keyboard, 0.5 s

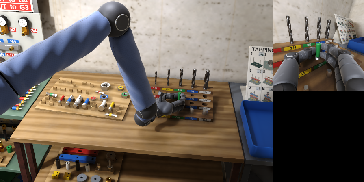R 215 895 1384, 68 6 73, 73 0 -68, 10, tips 0 -18 176, 15 15 178, -15 15 178. Base. Camera 967, 0 53 85, 100 -1 0

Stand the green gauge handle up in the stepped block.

> f4 w1 x10
